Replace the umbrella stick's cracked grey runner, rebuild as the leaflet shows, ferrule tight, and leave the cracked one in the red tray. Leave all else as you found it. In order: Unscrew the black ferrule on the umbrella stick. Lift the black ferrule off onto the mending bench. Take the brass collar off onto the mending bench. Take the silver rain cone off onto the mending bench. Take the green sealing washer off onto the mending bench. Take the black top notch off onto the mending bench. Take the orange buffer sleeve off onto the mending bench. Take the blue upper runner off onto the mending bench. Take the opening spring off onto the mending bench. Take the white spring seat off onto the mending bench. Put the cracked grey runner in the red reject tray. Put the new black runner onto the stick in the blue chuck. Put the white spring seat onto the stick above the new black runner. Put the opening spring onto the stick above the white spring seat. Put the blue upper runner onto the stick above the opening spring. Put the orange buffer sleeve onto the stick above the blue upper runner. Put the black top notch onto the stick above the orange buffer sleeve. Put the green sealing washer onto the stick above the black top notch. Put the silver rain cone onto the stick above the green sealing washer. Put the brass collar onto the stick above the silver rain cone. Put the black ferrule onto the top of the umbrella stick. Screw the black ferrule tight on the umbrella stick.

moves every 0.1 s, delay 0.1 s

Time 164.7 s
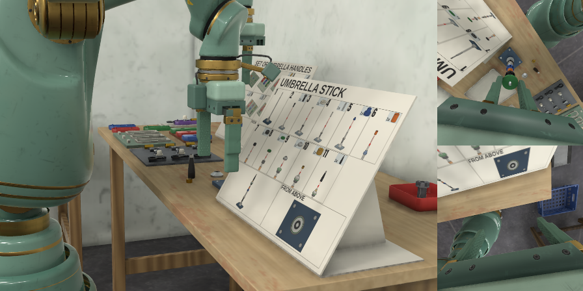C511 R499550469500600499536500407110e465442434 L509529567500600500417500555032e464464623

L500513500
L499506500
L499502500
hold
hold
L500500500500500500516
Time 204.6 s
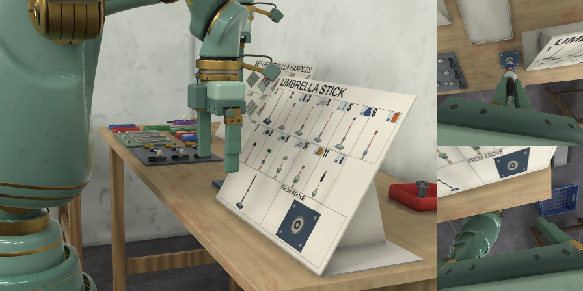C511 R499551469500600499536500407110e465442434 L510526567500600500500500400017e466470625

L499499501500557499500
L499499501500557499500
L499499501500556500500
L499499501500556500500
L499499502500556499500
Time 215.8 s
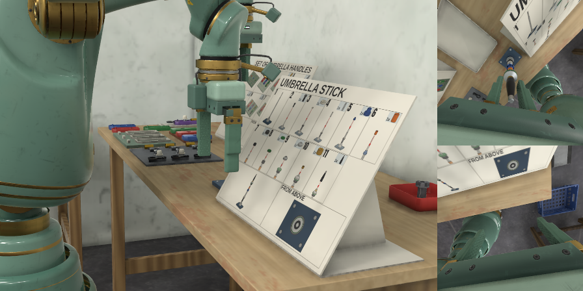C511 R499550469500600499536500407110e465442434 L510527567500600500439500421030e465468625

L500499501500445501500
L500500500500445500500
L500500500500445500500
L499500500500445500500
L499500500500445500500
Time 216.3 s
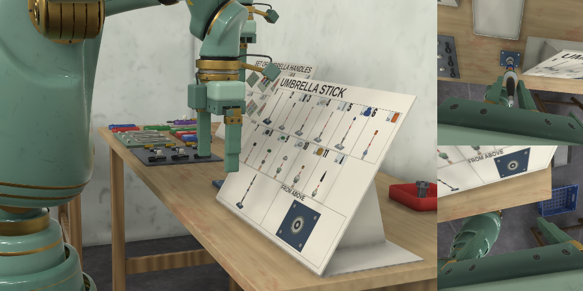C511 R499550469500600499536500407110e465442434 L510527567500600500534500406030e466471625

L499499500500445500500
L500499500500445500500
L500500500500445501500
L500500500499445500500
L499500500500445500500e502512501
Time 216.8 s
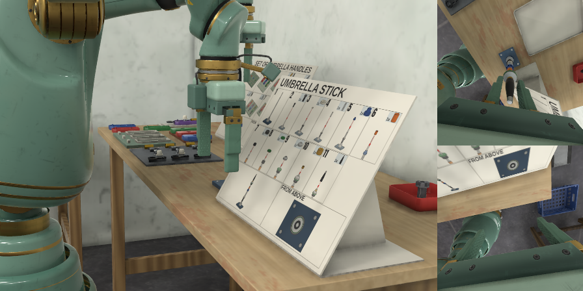C511 R499550469500600499536500407110e465442434 L510527567500600500595500469030e467475625

L499500501500445500500
L499500500500445501500
L500500500500458501500
L500499500500479500500
hold
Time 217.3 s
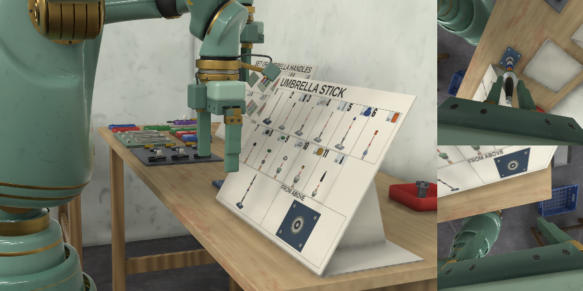C511 R499550469500600499536500407110e465442434 L510527567500600500574500567030e468480626

hold
L499500500
L499500500500500500478
hold
hold
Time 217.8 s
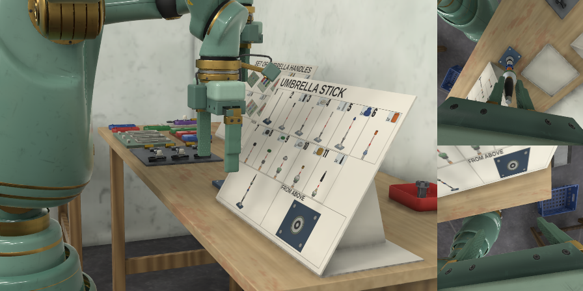C511 R499550469500600499536500407110e465442434 L510527567500600500571500571024e468480626

hold
L501499501500513500500
L501499501500535500500
L501499501500551499500
L501499501500556499500
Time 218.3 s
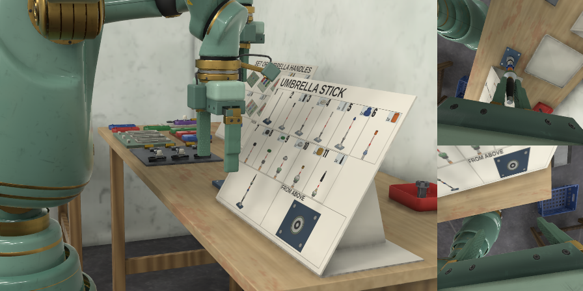C511 R499550469500600499536500407110e465442434 L509527567500600500589500545017e467479626

L500499501500557499500
L500499500500557499500
L500499500500558499500
L500499500500558499500
L500499500500557499500
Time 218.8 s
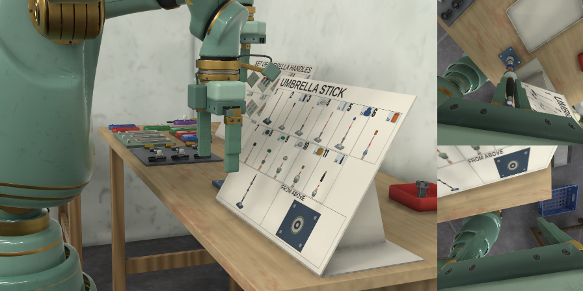C511 R499550469500600499536500407110e465442434 L510527567499600500584501445017e467474625

L499499501500557499500
L499499501500557499500
L499499501500557499500
L499499501500557499500e499498501
L499499501500557499500
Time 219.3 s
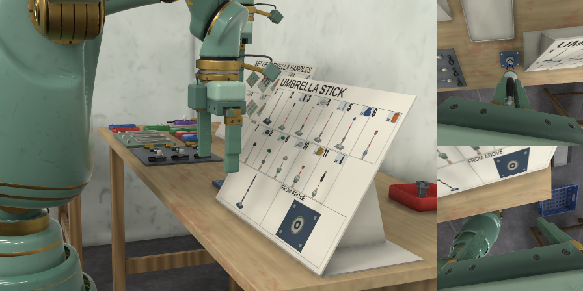C511 R499551469500600499536500407110e465442434 L510527567499600501495501400017e466470624

L499499501500556499500
L499499502499556499500
L499499502500557499500
L499499502500557500500
L499499502500544500500
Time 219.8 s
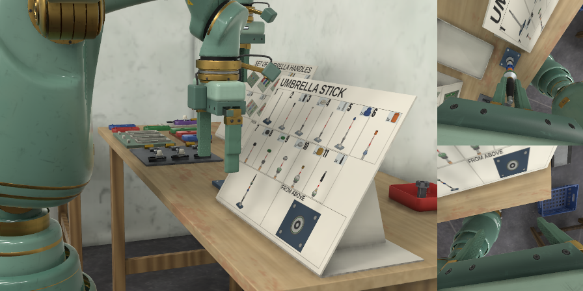C511 R499551469500600500536500407110e465442434 L510527567500600500411500454017e465468624

L500499502500522500500
hold
hold
hold
L500499502500516499500
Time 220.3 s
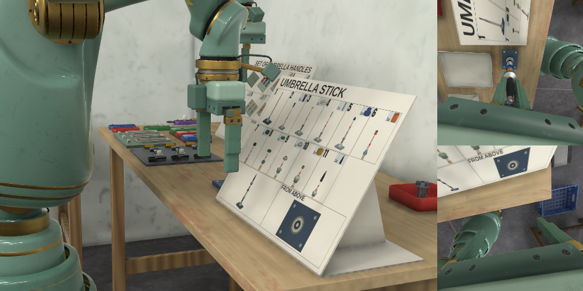C511 R499550469500600500536500407110e465442434 L510527567500600500401500483017e465467624

L500499502500533499500
L500499502501540499500
L500499502501540499500
L500499502500540499500
L500499502500541499500
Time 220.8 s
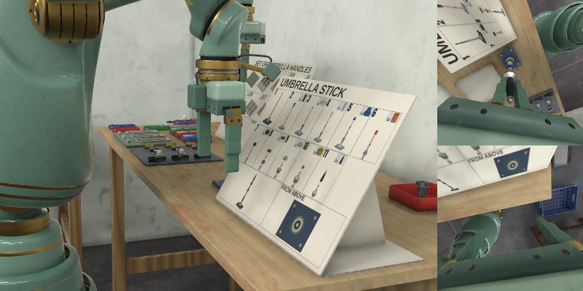C511 R499550469500600499536500407110e465442434 L510527567500600500409500541017e465465624

L500499501501542499500
L499499500501542499500
L499499500500542500500
L499499500500542500500
L499499500500542500500
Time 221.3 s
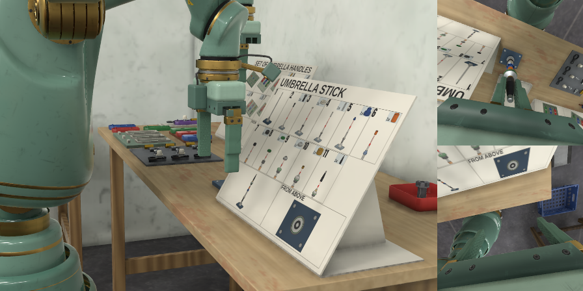C511 R499550469500600499536500407110e465442434 L510527567500600500454500589017e464464623

L498499500500539500500
L498499501500526500500
hold
hold
hold
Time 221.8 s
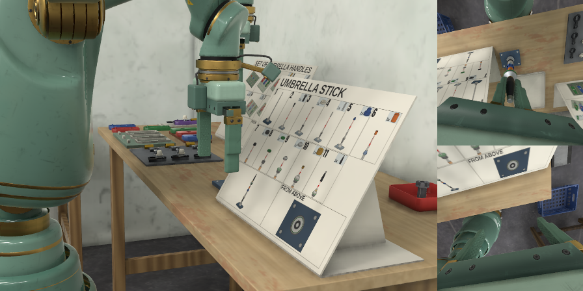C511 R499550469500600500536500407110e465442434 L510527567500600500504500600017e464463623

L499499501500507500500
L499499501500513500500
L499499501500510499500
hold
L499499501500502500500
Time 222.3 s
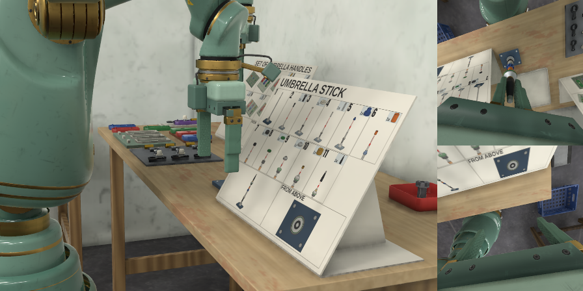C511 R499550469500600499536500407110e465442434 L510527567500600500516500599017e464463623

hold
hold
L500499501500500500540
L500499501500500500540
L499499501500500500534
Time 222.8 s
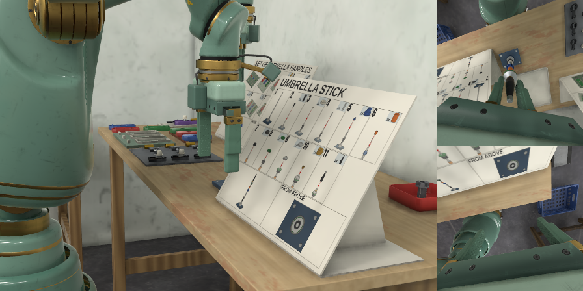C511 R499550469500600499536500407110e465442434 L510527567500600500517500599041e464463623

L499500500
L500499500
L500492500
L499483500
L499472499
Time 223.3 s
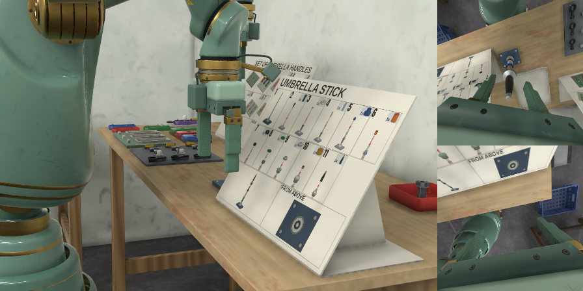C511 R499550469500600499536500407110e465442434 L510525567500600500517500598060e464462623

L499466500
L499465500
L497468501
L489473504
L479479509
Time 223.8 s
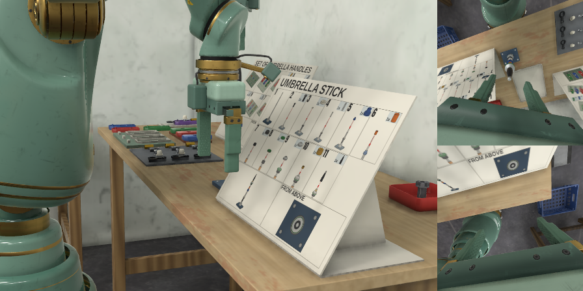C511 R499550469500600499536500407110e465442434 L509510567500600500517500599060e460454621

L469486514
L463492517
L460496519
L461498518
L466500516
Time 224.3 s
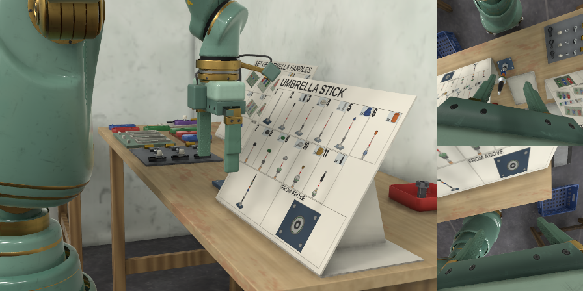C511 R499550469500600500536500407110e465442434 L492503575501600500517500599060e451448634

L473501512
L484501507
hold
hold
hold
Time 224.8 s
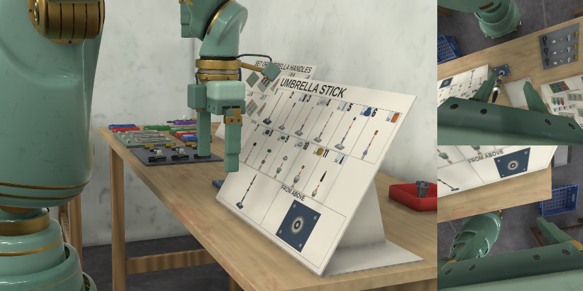C511 R499550469500600499536500407110e465442434 L482503580500600500517500599060e446447642

hold
hold
hold
hold
hold
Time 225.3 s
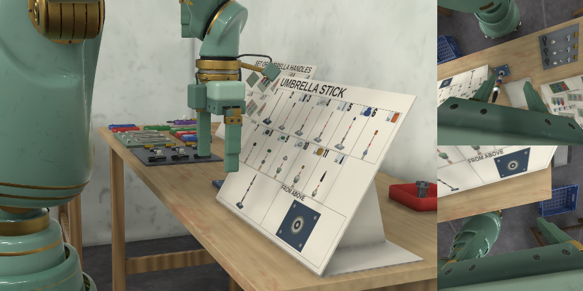C511 R499550469500600499536500407110e465442434 L482503580500600500517500599060e446447642

hold
hold
hold
hold
hold
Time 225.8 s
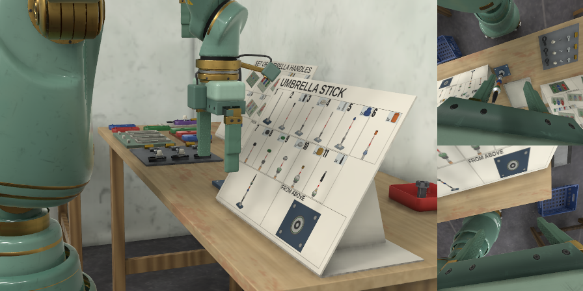C511 R499550469500600499536500407110e465442434 L482503580500600500517500599060e446447642

done
